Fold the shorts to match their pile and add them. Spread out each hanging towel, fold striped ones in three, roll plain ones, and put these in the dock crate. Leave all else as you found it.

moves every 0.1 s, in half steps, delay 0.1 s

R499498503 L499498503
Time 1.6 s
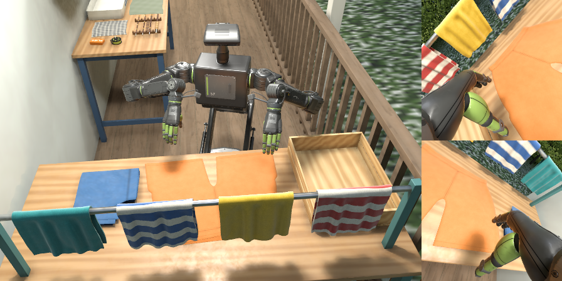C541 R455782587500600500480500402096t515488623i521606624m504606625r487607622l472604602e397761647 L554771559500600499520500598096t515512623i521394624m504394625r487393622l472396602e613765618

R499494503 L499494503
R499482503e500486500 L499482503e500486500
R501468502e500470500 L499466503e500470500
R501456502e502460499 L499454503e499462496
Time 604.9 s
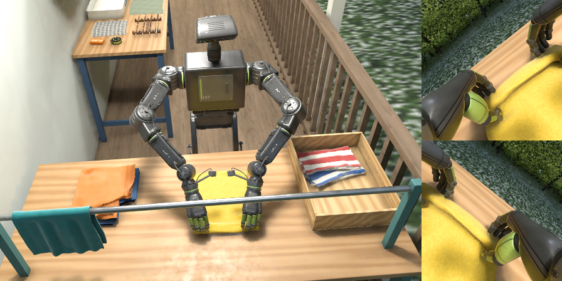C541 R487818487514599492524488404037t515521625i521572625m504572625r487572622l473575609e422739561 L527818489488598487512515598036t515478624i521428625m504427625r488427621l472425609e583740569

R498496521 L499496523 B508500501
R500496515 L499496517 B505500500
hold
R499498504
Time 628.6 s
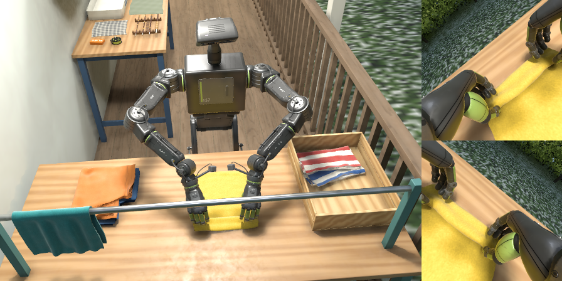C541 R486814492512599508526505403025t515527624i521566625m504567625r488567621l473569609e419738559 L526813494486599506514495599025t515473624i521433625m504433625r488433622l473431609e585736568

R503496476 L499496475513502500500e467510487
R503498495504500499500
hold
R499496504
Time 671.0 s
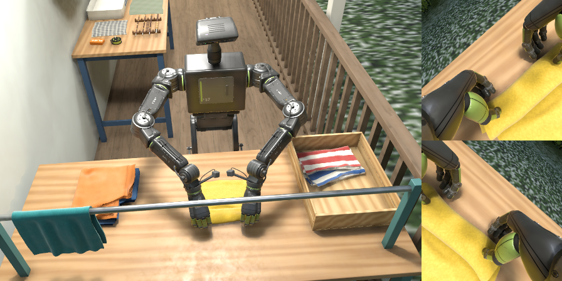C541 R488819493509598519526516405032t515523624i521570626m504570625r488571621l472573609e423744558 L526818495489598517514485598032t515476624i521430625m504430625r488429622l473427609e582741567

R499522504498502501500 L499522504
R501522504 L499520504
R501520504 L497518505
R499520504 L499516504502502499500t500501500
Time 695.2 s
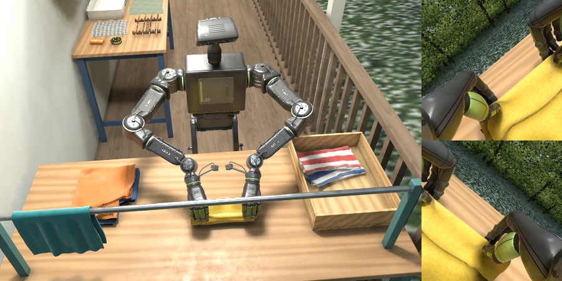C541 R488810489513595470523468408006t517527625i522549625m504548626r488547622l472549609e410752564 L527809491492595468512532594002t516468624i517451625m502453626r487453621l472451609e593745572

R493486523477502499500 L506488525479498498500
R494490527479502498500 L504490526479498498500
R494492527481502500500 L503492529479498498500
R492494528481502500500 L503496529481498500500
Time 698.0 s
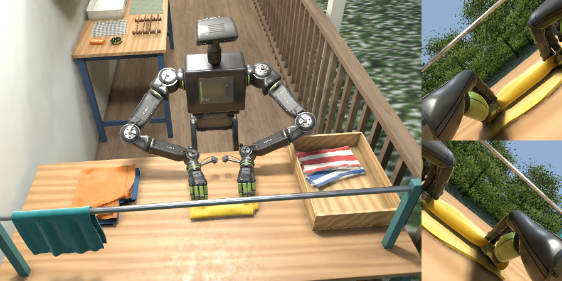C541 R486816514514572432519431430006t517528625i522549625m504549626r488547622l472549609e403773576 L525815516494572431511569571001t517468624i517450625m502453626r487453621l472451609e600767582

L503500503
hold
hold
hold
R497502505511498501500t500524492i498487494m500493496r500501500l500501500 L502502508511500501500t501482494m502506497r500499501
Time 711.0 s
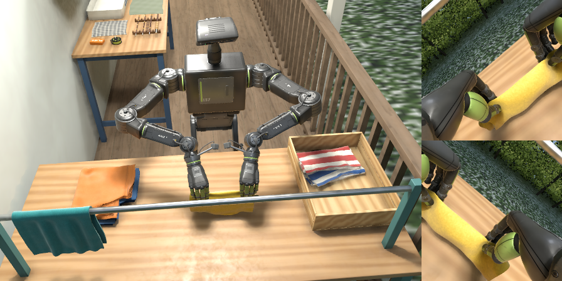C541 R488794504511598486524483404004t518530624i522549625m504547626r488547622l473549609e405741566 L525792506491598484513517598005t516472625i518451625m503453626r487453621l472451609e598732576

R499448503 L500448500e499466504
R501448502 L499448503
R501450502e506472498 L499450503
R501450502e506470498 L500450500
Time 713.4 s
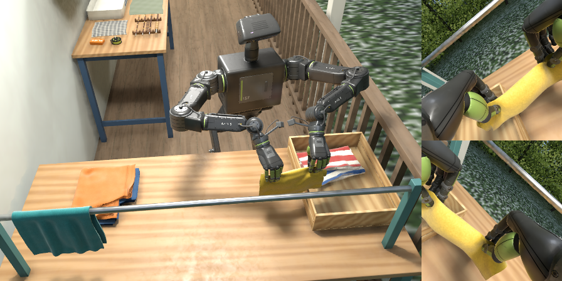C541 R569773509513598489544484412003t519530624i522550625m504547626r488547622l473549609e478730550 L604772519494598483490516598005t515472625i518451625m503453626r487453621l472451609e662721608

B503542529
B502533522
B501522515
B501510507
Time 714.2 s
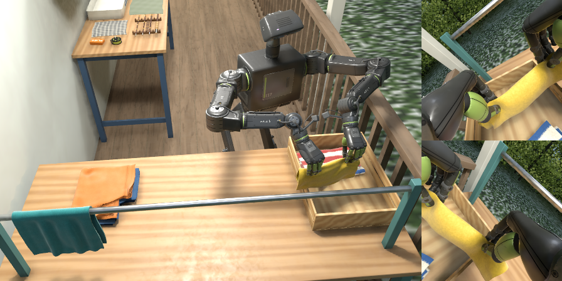C541 R598773516515598490552484416003t519530624i522550625m504547626r488547622l473549609e501730549 L632772529496598483481516597005t515472625i518451625m503452626r487453621l472451609e680721620

hold
hold
hold
hold
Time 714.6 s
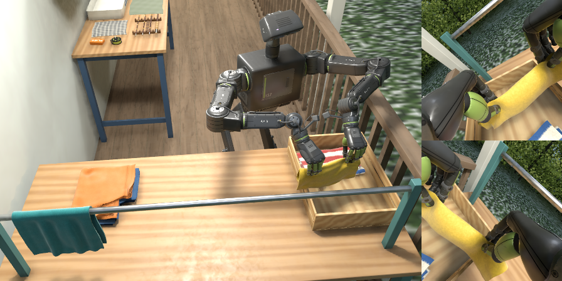C541 R599773516514598490552484416003t519530624i522550625m504547626r488547622l473549609e501730549 L633772529496598483481516597005t515472625i518451625m503452626r487453621l472451609e680721620

hold
hold
hold
hold
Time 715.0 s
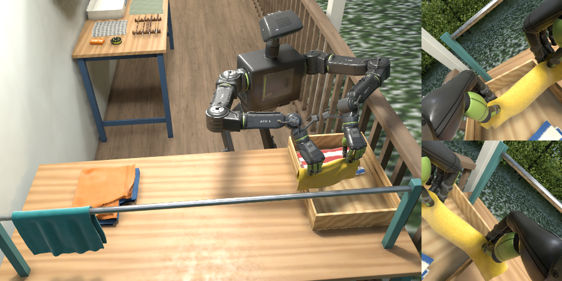C541 R599773516515598490552484416003t519530624i522550625m504547626r488547622l473549609e501730549 L633772529496598483481516597005t515472625i518451625m503452626r487453621l472451609e680721620

hold
hold
hold
hold
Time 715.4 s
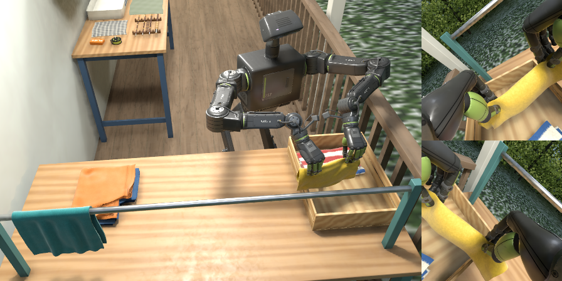C541 R599773516515598490552484416003t519530624i522550625m504547626r488547622l473549609e501730549 L633772529496598483481516597005t515472625i518451625m503452626r487453621l472451609e680721620

hold
hold
hold
hold
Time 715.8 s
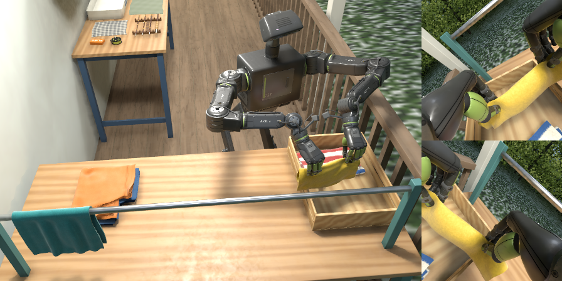C541 R599773516515598490552484416003t519530624i522550625m504547626r488547622l473549609e501730549 L633772529496598483481516597005t515472625i518451625m503452626r487453621l472451609e680721620

hold
hold
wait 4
R507498502500502500500 L508498498500502500500
R515498502500504500500 L519498492500504500500
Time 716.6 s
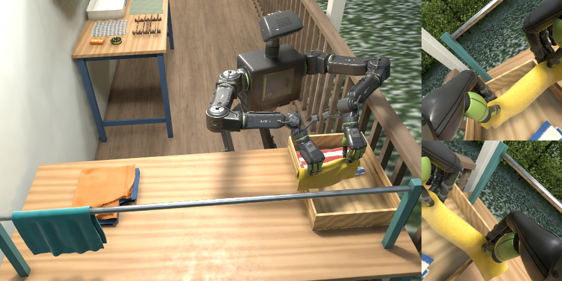C541 R599773516515598490551484416003t519530624i522550625m504547626r488547622l473549609e502730549 L633772529496598483482516597005t515472625i518451625m503452626r487453621l472451609e680721620

R525498501500508500500 L529498485500508500500
R531498499500510500500 L534498481498510501500
R535500498500512500500 L537500478498512501500
R533500498498512501500 L537500478500512500500
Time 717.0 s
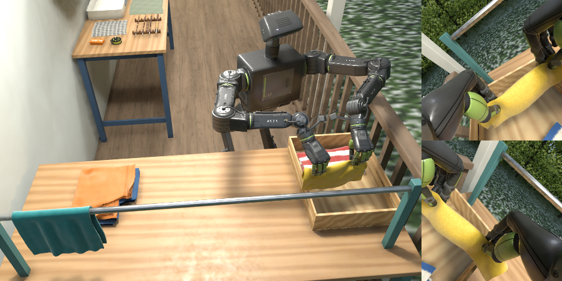C541 R606773515514598489545484412003t519530624i522550625m504547626r488547622l473549609e510730548 L640772524494598483489516598005t515472625i518451625m503452626r487453621l472451609e682723622

R533500498497512499500 L537500478500512500500
R533500498499514498500 L535500479498514501500
R533500498500514500500 L535500479498514501500
R530502497500514500500 L535502479498516501500
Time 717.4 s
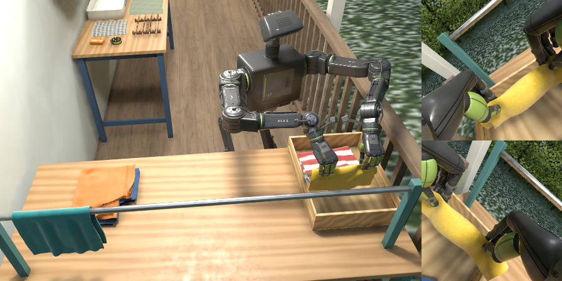C541 R613774514513598488536484408003t519530624i522550625m504547626r488547622l473549609e520730548 L649773519492598484499516599005t516471625i518451625m503452626r487453621l472451609e683726621

R526504496500516500500 L529504480497518499500e495512491
R524506495497516499500e544496505 L523506480499516498500
R517510493497514499500e533502504 L517510480499512498500
R511516488500508500500e524510503 L511520482500508500500
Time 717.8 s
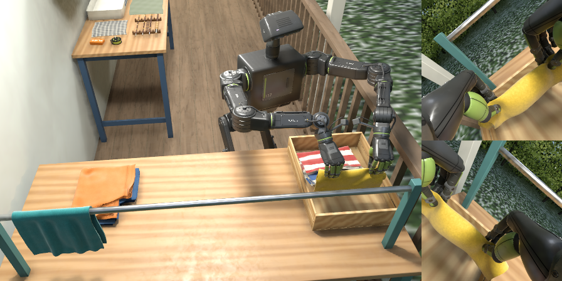C541 R619776513512598486526483405003t518530624i522550625m504548626r488547622l473549609e528730548 L654775514491598485511516598005t516471625i518451625m503453626r487453621l472451609e681729619

R507530487500504500500 L508530485500504500500
R505536490 L505536488
R502542493 L504540492
R500540494 L501540496
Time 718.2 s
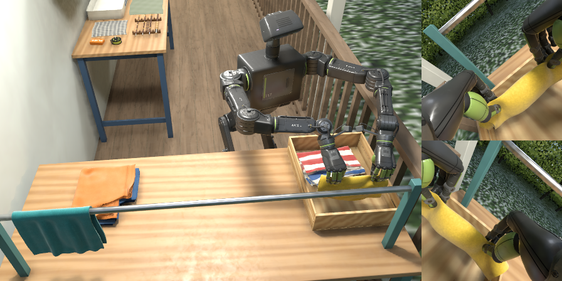C541 R620784510511598486524483404003t518530624i522550625m504548626r488547622l473549609e531735548 L656783511490598485512516598005t516471625i518451625m503453626r487453621l472451609e680735616

R501540496 L499538496
R501540496 L499538498
R498534494 L499532498
R497522497e504508501 L498522501
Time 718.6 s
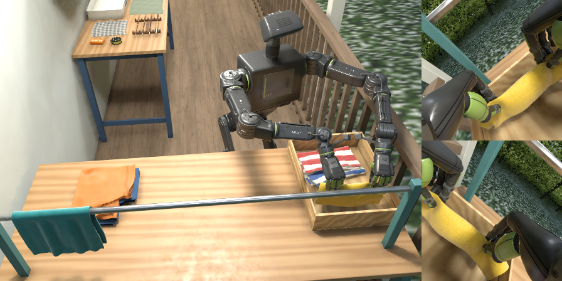C541 R621793509511598486524483404003t518530624i522550625m504548626r488547622l473549609e532740549 L657792510490598485512516598005t516471625i518451625m503453626r487453621l472451609e679739615

R498510501 L497510503
hold
L499496503
hold
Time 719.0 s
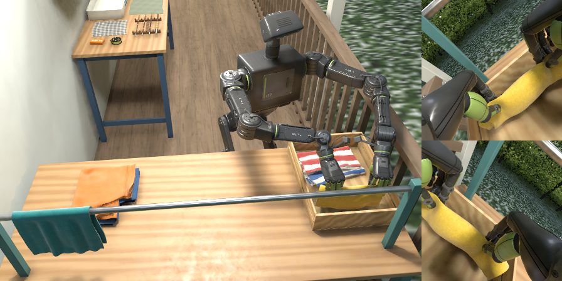C541 R621794509511598486524483404003t518530624i522550625m504548626r488547622l473549609e532740549 L657793510491598485512516598005t516471625i518451625m503453626r487453621l472451609e679740615

hold
hold
hold
hold
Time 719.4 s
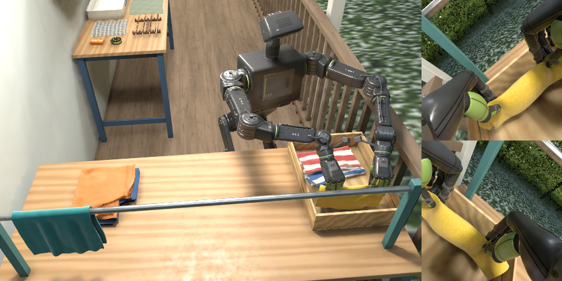C541 R621794508511598486524483404003t518530624i522550625m504548626r488547622l473549609e532740549 L657793510491598485512516598005t516471625i518451625m503453626r487453621l472451609e679740615

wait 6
R496502501 L499502503
R496506501 L498506501
R497512499 L498512501
R499514496 L496514499
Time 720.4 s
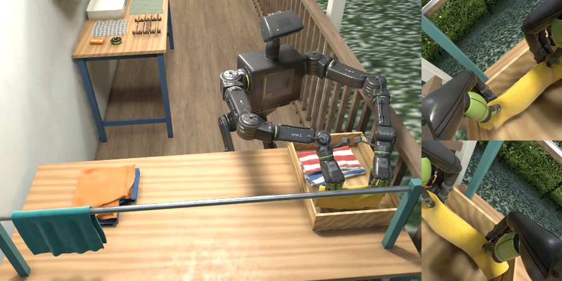C541 R621796508511598486524483404003t518530624i522550625m504548626r488547622l473549609e532741549 L657794510491598485512516598005t516471625i518451625m503453626r487453621l472451609e679741615

R499516496 L497518499
R496516495 L497516497
R498514492502502499500 L498512492
R498512488 L498510488
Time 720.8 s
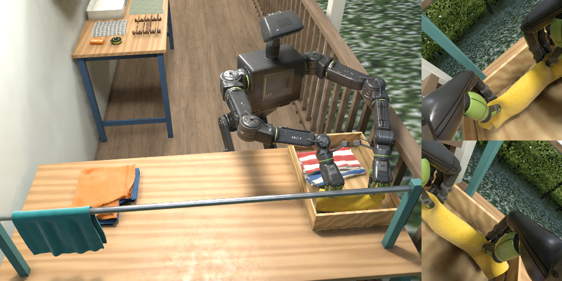C541 R621800507511598486524483404003t518530624i522550625m504548626r488547622l473549609e533744549 L657799509490598485512516598005t516471625i518451625m503453626r487453621l472451609e677744614

R500510485500500500500 L498510486
R500508485 L498510486
R500508485 L498508486
R498508486498500501500 L500508485
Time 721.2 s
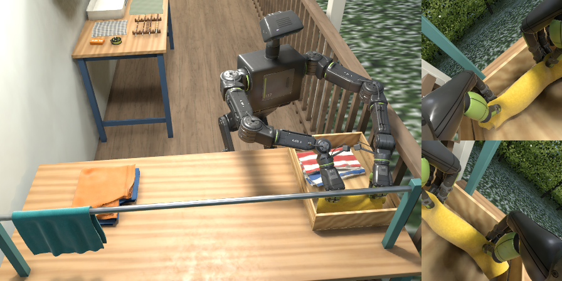C541 R621802503511598486524484404003t518530624i522550625m504548626r488547622l473549609e534745549 L657801505490598485512516598005t516471625i518451625m503453626r487453621l472451609e674746610

R498508486 L500508485497500499500
R497506484497500499500 L500506485
R498508486 L498508486497500499500
R498512488496500499500 L497512490497500499500
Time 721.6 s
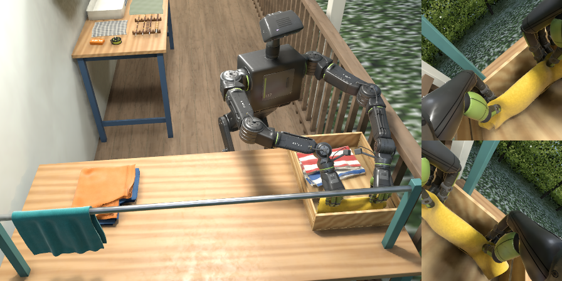C541 R621804500511598485524483404003t518530624i522550625m504548626r488547622l473549609e535747550 L657803502491598484512517598005t516471625i518451625m503453626r487453621l472451609e670749607

R500514494 L498514494496500499500
R499516498496500499500 L499514498494500500500e493510498
R498512501494500500500 L499512503494500500500
R498508501 L499506503
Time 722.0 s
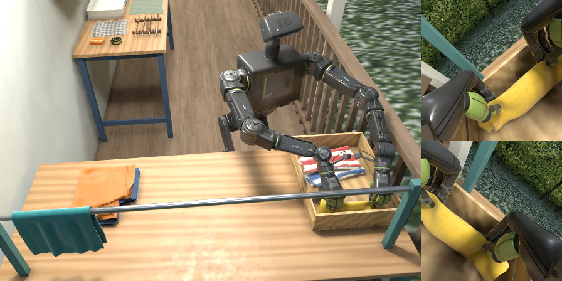C541 R621808498511598482524480405003t518530624i522550625m504548626r488547622l473549609e536749550 L657807500491598481513520597005t516471625i518451625m503453626r487453621l472451609e669751607

R499504503 L497504503
L497498503
hold
hold
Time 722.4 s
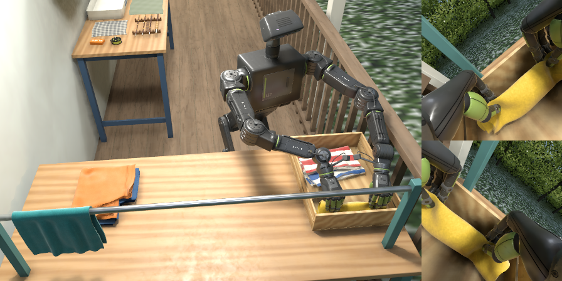C541 R621809498511598481524479405003t518530624i522550625m504548626r488547622l473549609e536750550 L657808500491598480513521597005t516471625i518451625m503453626r487453621l472451609e669752607

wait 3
L497496503
hold
hold
R497500503 L497498505
R497502505497500499500 L498500507498500501500
R498504507 L498502507497500499500
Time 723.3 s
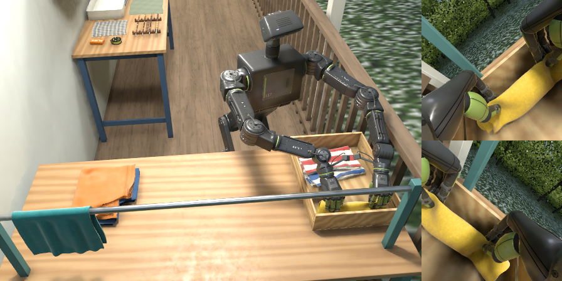C541 R621810498511597481524478405003t518530624i522550625m504548626r488547622l473549609e536750550 L657809500491597479512522597005t516471625i518451625m503453626r487453621l472451609e670752608

R499504509497500499500 L497504509497500499500
R497506509496500499500 L497504509
R496508508 L496506508498500501500
R497508505 L496506508
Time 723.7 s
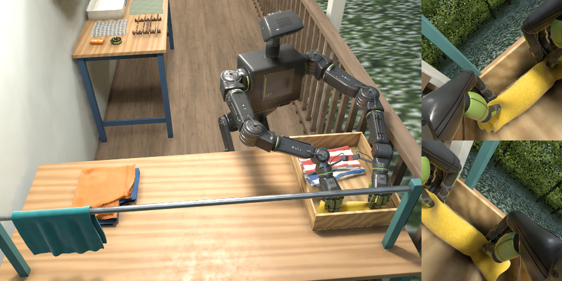C541 R621811500512597479523476406003t518530624i522550625m504548626r488547622l473549609e536751550 L657810501491597478513523597004t516471625i518450625m503453626r487453621l472451609e671752609

R497508505 L498508507
R499506504e509500501 L497506505
L497504505
R499500503
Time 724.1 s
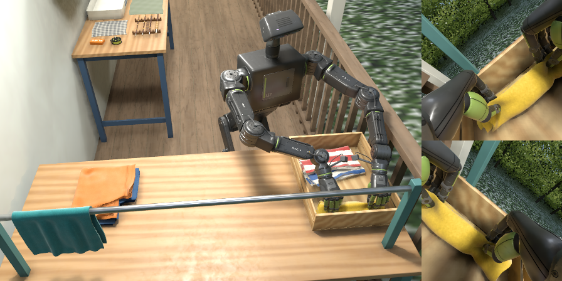C541 R621813500512597479524476406003t518530624i522550625m504548626r488547622l473549609e536751551 L657812502491597478513523596004t516471625i518450625m503453626r487453621l472451609e672753609

R497500503
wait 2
Ri498485494 Lt501474491m502507496
Rt499517495i499494497m501500498r499506500l498506501 Lt500482494i502507497m501500497r500494501l499494501
Rt498503499i501509501m500515501r499513501l498512501 Lt499496498i502489501m500487499r499486501l498485501
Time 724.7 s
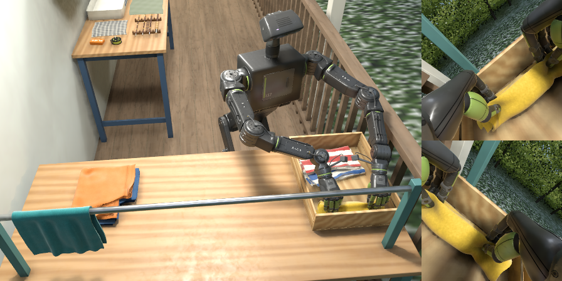C541 R621813500512597479524476406003t517531624i519550625m504548626r488547622l473549609e536751550 L657812502491597478512523596005t516471625i518450625m503452626r487453621l472451609e672753609

Rt498493500i502514500m500519501r499525502l500521500 Lt498505500i502481501m500481501r499479501l499478500
Rt497490500i500518500m500519499r500517500l501519499 Lt498508500i501481500m501479501r500485500l500484500
Rt498488501i500517498m500513499r501510499l501512499 Lt498510501i501483498m501486500r501491499l501492499
Rt499491500i500509499m500506499r501503498l501506499 Lt499505500i501493499m501494499r501494499l502495499
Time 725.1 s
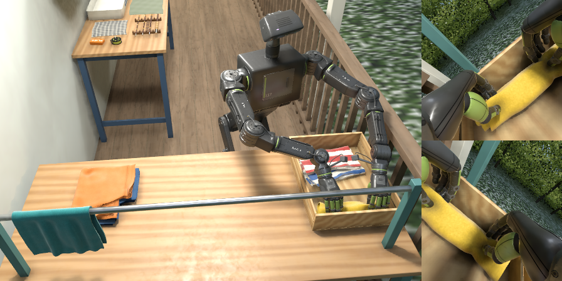C541 R621813500512597479524477406027t515525624i521567626m504568626r487569623l472571610e536751550 L657812502491597478513523596029t515476624i521432626m503431626r487433622l471430610e672753609

Rt499494500i500502499m500501500 Lt500501500i500499499l501496499
Rl500501500
Rt499500500i500498500r500501500 Li500502500
R499496503t500503501
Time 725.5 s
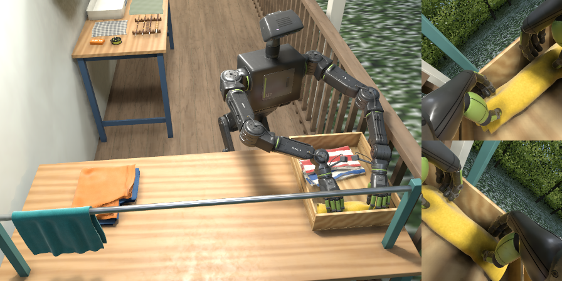C541 R621813500512597479524477406037t514519624i521571625m504571625r488571621l472574609e536751550 L657812502491597478513523596035t515478624i521429625m504428626r487429621l472426609e672753609

hold
Rt501503500 L497496503
hold
R498496501
hold
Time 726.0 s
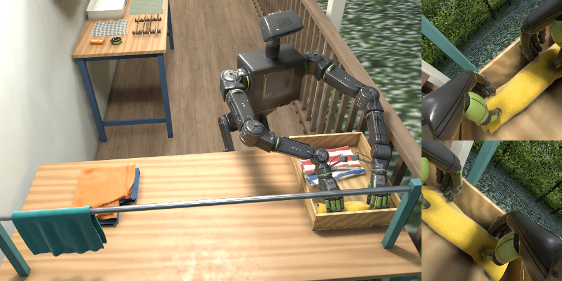C541 R621813500512597479524476406034t515522624i521571625m504571625r488572621l472574609e536751550 L657812502491597478513523596035t515478624i521429625m504428626r487429621l472426609e672753610

R499496503 L497496503
R499496503
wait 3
R497490503503500501500 L499488503
R497480503504500501500 L499480504502498499500
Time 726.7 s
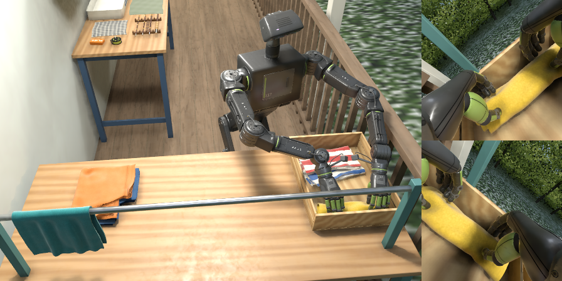C541 R621813500512597479524477406034t515522624i521571625m504571625r488572621l472574609e536751550 L657812502491597478513523596035t515478624i521429625m504428626r487429621l472426609e672753610

R495470504506500500500 L500470506504498499500
R494464506 L500464506506500498500
R492462507506500500500 L502458508506500500500
R492460509508500500500 L501458510506500500500
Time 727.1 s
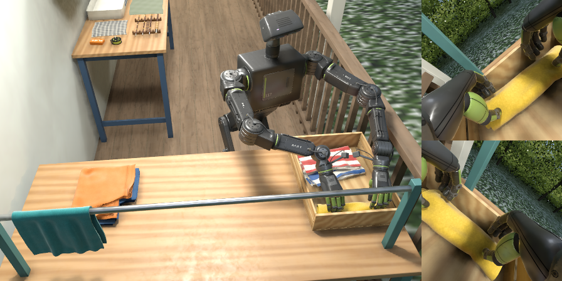C541 R621806501511598483524480405034t515522624i521571625m504571625r488572621l472574609e534747549 L658805503492598481512520597035t515478624i521429625m504428626r487429621l472426609e673748610

R493460511506500500500 L501460510506502500500
R493462513506500500500e497476497 L502462512506502500500
R493462513506500500500e495474497 L502462514506500500500
R493464513507500502500 L500462515506500500500e503472503
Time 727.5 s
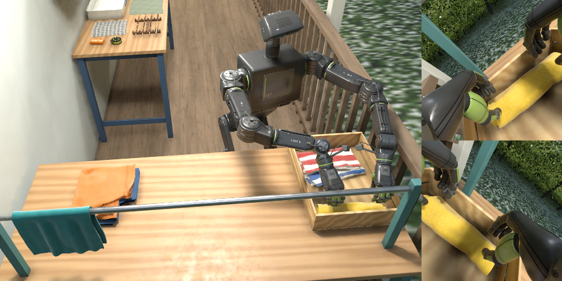C541 R620798503511599488524486404034t515522624i521571625m504571625r488572621l472574609e532742549 L659797505491599486513515598035t515478624i521429625m504428626r487429621l472426609e675744611

R494462514506500500500 L498462515506500500500
R493462513506500500500 L500462515506500500500
R495472512 L500472513
R497478509503498501500 L499476509503500501500
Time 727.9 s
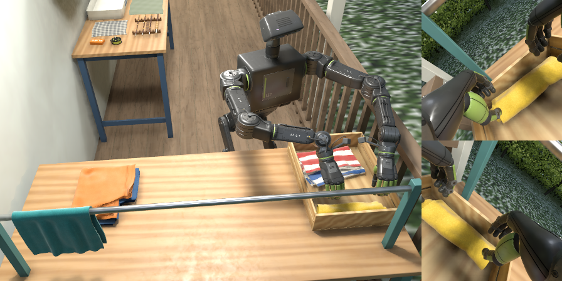C541 R619791506511599493524490403034t515522624i521571625m504571625r488572621l472574609e531738548 L659790508491599490512511599035t515478624i521429625m504428626r487429621l472426609e676738612

hold
R496494501 L499494503
hold
hold
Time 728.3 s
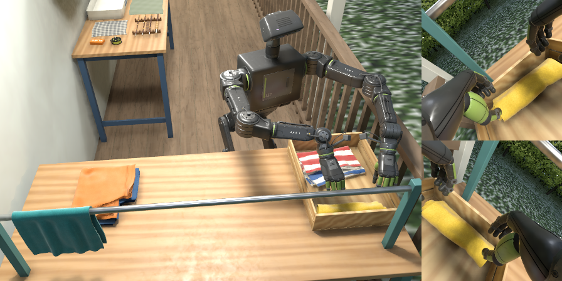C541 R618789507510599493525491403034t515522624i521571625m504571625r488572621l472574609e530737548 L660788509490599491512510599035t515478624i521429625m504428626r487429621l472426609e676738612

hold
B500497499
B499491497
B498483494
B497476491
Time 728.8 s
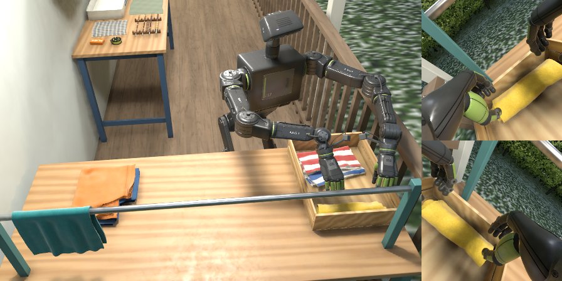C541 R616789506510599493524491403034t515522624i521571625m504571625r488572621l472574609e525737548 L657788508490599491513510599035t515478624i521429625m504428626r487429621l472426609e672738610

B497470489
B496465487
B495459484
B495453482
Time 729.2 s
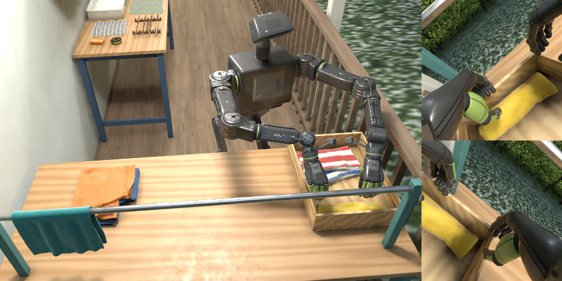C541 R596789501510599493520491403034t515522624i521571625m504571625r488572621l472574609e507737545 L637788501490599491517510598035t515478624i521429625m504428626r487429621l472426609e656738602

B494448481
B493444479
B493440477
B493437476
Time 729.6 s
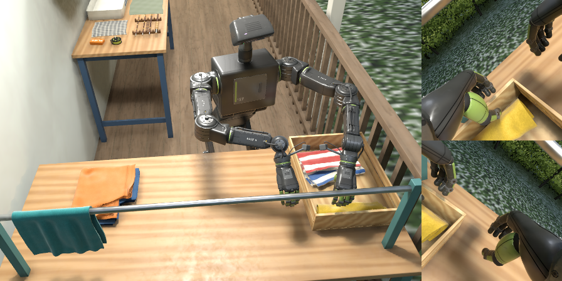C541 R564789493509599492515491401034t515522624i521571625m504571625r488572621l472574609e476737543 L605788491489599492522510597035t515478624i521429625m504428626r487429621l472426609e629738591

B492434475
B491432475
B491431474
B491429474
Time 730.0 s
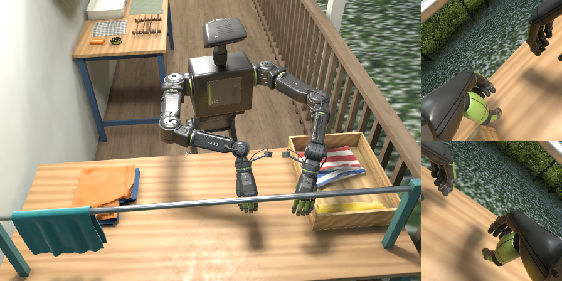C541 R524789487509599492507491401034t515522624i521571625m504571625r488572621l472574609e439737543 L564788481489599493530510595035t515478624i521429625m504428626r487429621l472426609e595738579

L495496504 B492430474
R501498502 B492430474
B491432474
B491434475
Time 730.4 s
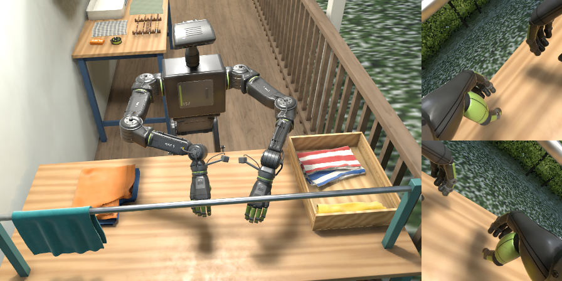C541 R480789483508599491499491400034t515522624i521571625m504571625r488572621l472574609e401737546 L520788475488599494537510592035t515478624i521429625m504428626r487429621l472426609e559738570

B492437476
B493440478
B494443479
B494449481
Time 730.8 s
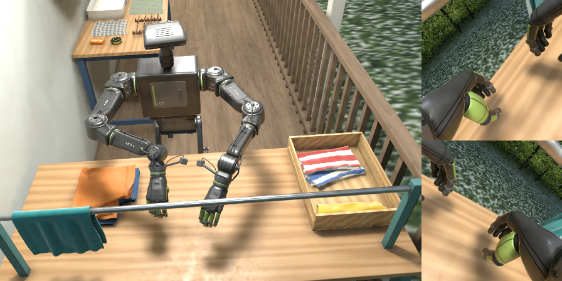C541 R441789483508599490492491401034t515522624i521571625m504571625r488572621l472574609e368737551 L481788472488599494544510589035t515478624i521429625m504428626r487429621l472426609e527738564

B494453482
L503496503500500500500 B495458484
B496463486
B497470489
